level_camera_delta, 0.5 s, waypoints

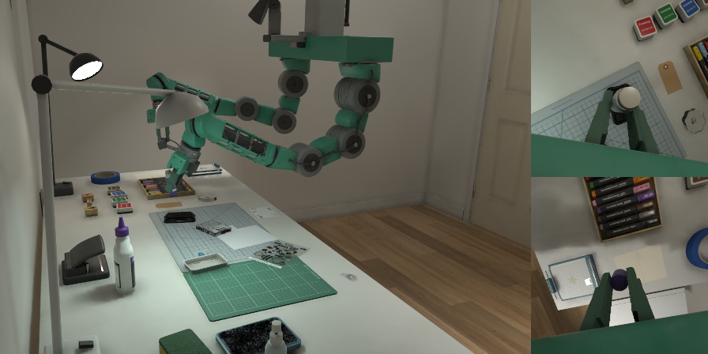R -415 404 1935, 10 97 -23, -91 0 -40, 23. L -289 443 1406, -43 89 13, 29 0 96, 23. Base. Camera 1298, 0 27 96, 100 -2 0

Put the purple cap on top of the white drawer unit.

R472542698503500502491 L483516427499447506491
